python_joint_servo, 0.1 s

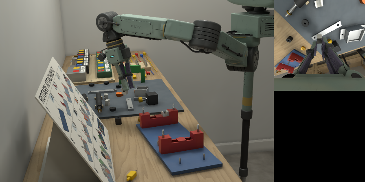R joints -43 112 85 87 67 110 -3, 721 7 99, -18 17 -97, -68 -73 0, 13. Torso joints 590. Base. Camera 1058 1336 483, -26 -92 -29, -96 29 -5
arm.servo_j([-0.743, 1.960, 1.490, 1.510, 1.172, 1.923, -0.053])
arm.gripper.move(0.013)
torso.move(0.590)
base.move(0.000, 0.000, 0.000)

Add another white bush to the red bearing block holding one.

arm.servo_j([-0.853, 1.972, 1.485, 1.511, 1.149, 1.932, -0.118])
arm.gripper.move(0.009)
